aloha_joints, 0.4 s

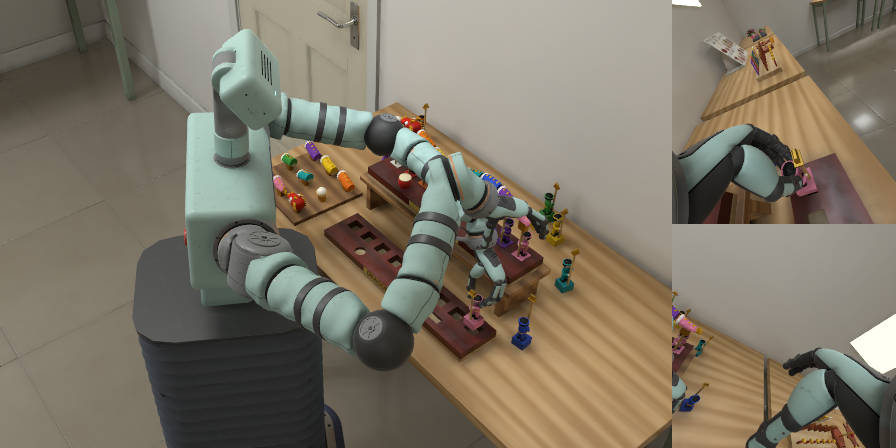R joints 80 76 -41 115 103 -105 89, 502 -243 393, 17 0 -98, 98 0 17, 81, tips 13 -10 103, 20 89 104, 5 90 105. L joints 81 14 -67 66 98 -70 46, 494 -133 122, -33 -9 -94, -70 69 18, 15, tips 13 -25 104, 20 -53 105, 6 -52 105. Torso joints 299. Base. Camera 84 -1258 1381, 8 74 -67, 99 -12 -2
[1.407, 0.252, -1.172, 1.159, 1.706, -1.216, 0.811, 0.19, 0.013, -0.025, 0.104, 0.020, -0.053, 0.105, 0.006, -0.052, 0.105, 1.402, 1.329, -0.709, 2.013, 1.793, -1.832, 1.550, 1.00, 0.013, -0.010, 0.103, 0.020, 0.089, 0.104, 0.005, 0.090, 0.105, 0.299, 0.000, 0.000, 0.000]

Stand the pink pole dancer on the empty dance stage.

[1.415, 0.179, -1.131, 0.965, 1.846, -1.288, 0.709, 0.01, 0.014, -0.035, 0.102, 0.020, -0.049, 0.104, 0.005, -0.048, 0.103, 1.402, 1.329, -0.709, 2.013, 1.793, -1.832, 1.550, 1.00, 0.013, -0.010, 0.103, 0.020, 0.089, 0.104, 0.005, 0.090, 0.105, 0.299, 0.000, 0.000, 0.000]
